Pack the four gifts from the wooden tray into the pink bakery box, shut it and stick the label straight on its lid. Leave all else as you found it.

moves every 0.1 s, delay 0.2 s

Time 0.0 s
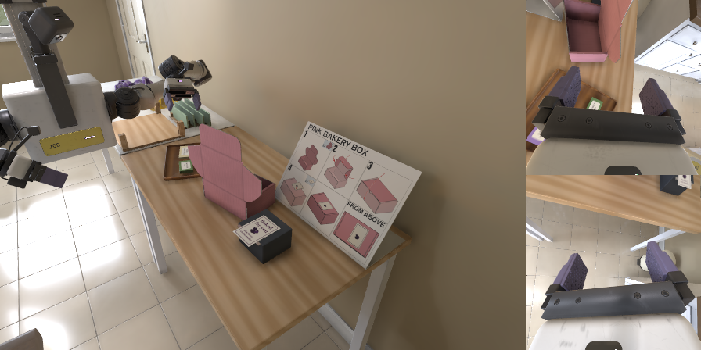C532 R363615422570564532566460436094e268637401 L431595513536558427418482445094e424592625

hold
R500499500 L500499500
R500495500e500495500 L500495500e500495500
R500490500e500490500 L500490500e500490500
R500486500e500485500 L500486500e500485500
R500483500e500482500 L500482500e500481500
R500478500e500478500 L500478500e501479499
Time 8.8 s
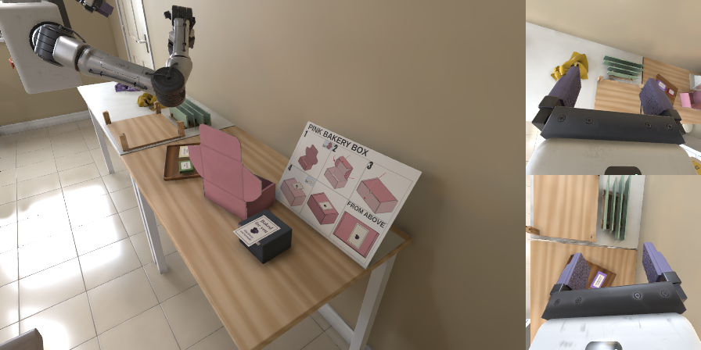C532 R416564591476578558562466571081e422573493 L310531678573558536555482419094e199528670

R529529457489502494500
R529529457489502494496
R528528457489502494500
R528528458489502494500
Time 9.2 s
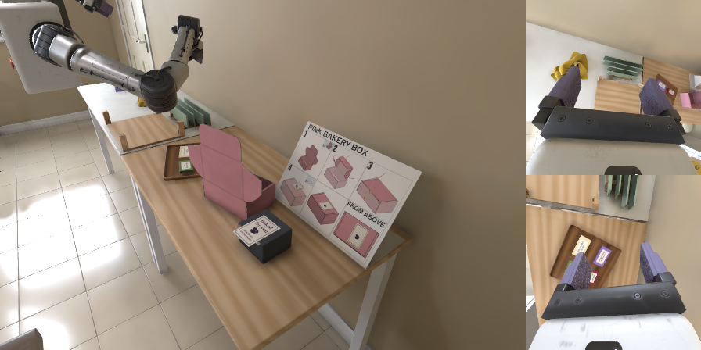C532 R428576573485588546561472574073e418570477 L310531678573558536555482419094e199528670

R525525463490502494500
R521521469492501495496
R518518473494501496500
R517518474494502496497
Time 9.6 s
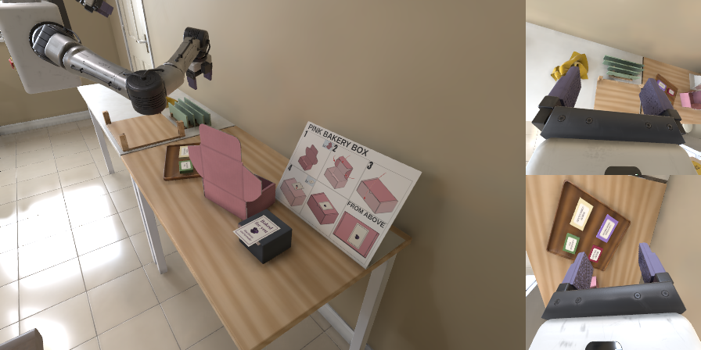C532 R439588556494594533561477576069e414567466 L310531678573558536555482419094e199528670

R519520471493502496500
R521522469492501495500
R518519472493501496500
R514515478494501497497
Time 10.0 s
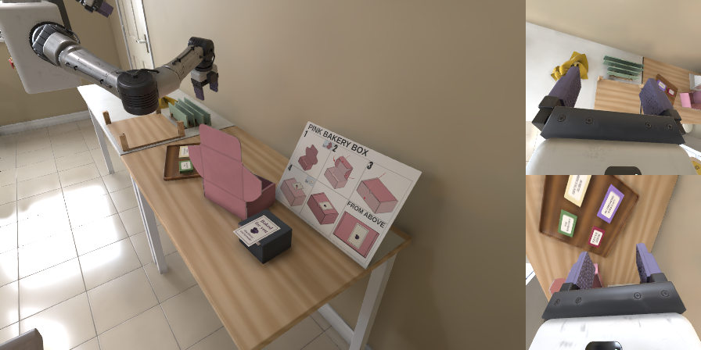C532 R447596544500597524561481577066e411565460 L310531678573558536555482419094e199528670

R513514480494501497500
R514515479494501497497
R516518475494501496500
R519520472493502495500
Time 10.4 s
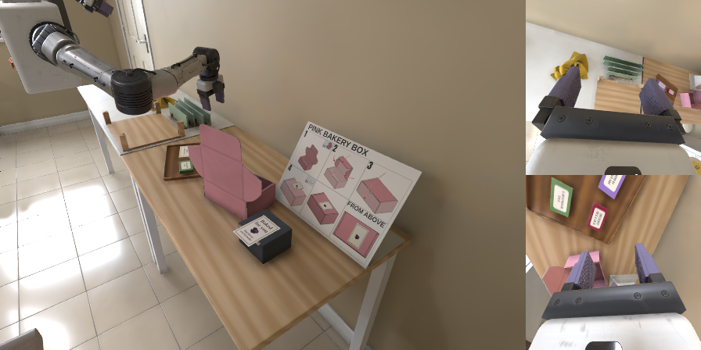C532 R454603534505599515561485578060e409564457 L310531678573558537555482419094e199528670

R519522471492502495500
R519522472493501496495
R517520474494501496500
R516518476494501496500
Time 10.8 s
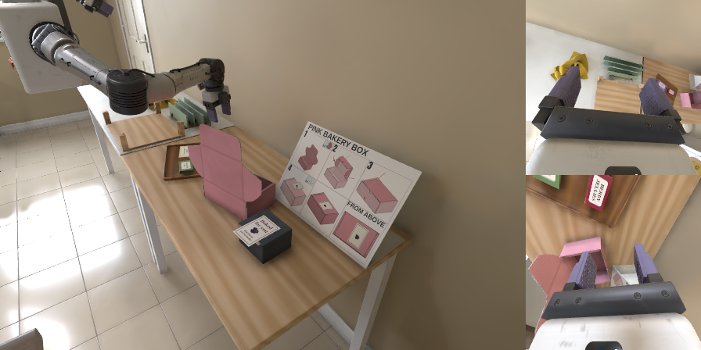C532 R463613521512599503562490578055e407563454 L310531678573558536555482419094e199528670

R515518477494501496500
R516521476493501496495
R519526470492502495500
R522532466491502494496
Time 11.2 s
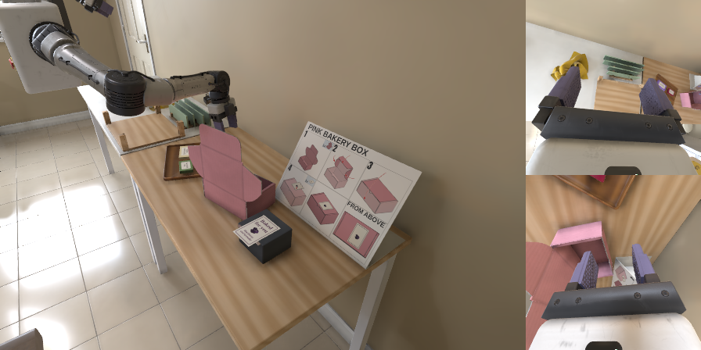C532 R469620512517598496563493577051e407564454 L310531678573558536555482419094e199528670

R522536466490502494500
R519537471490502494500
R513531480492501495500e501511507
R508520488495501496500e501507505
